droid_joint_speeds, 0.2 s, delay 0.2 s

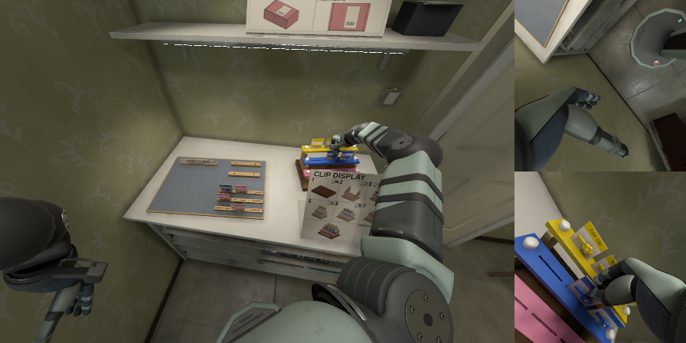R joints 118 58 14 53 16 -16 -52, 544 -655 169, 2 -10 -99, 92 -38 5, 0, tips 13 33 105, 20 43 105, 5 43 106, -8 36 47. L joints 162 23 41 133 70 -51 -32, 265 248 337, -71 44 -55, -62 0 79, 81, tips 13 10 103, 18 -89 104, 3 -90 105, -11 -90 102. Torso joints 825. Base. Head -26 47. Camera 126 -37 718, 61 -29 -73, -43 -90 0

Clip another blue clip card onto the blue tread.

[-0.04, 0.07, 0.05, -0.04, -0.08, -0.06, 0.02, 1.00, 0.000, 0.000, 0.000, 0.000, 0.000, 0.000, 0.000, 0.000, 0.000, 0.000, 0.000, 0.000, 0.00, 0.00, 0.00, 0.00, 0.00, 0.00, 0.00, 0.00, 0.000, 0.000, 0.000, 0.000, 0.000, 0.000, 0.000, 0.000, 0.000, 0.000, 0.000, 0.000, 0.000, 0.000, 0.000, 0.00, 0.00, 0.00]
